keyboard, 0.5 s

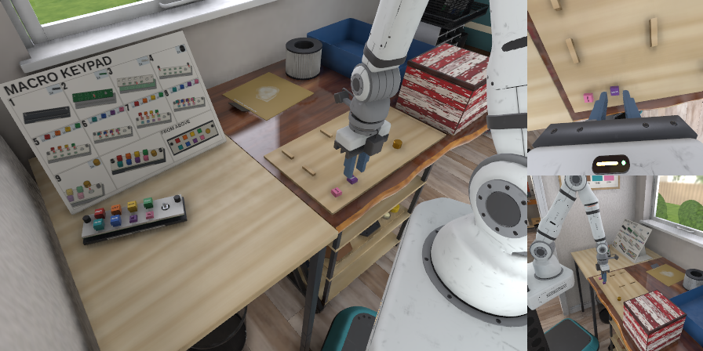R 191 530 558, -1 100 1, 86 0 51, 28. Base. Camera 577, -3 70 72, 100 4 0

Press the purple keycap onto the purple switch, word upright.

> f2
